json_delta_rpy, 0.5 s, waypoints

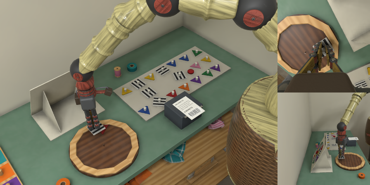R 676 258 68, -1 -1 -100, 67 -74 0, 11. Camera -24 866 1066, 44 -58 -68, -82 -57 -5

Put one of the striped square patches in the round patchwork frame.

{"arm": {"position": {"x": 2.1, "y": 20.3, "z": -5.2}, "rotation": {"roll": 0.4, "pitch": -0.2, "yaw": 0.5}, "grip": 0.06}}
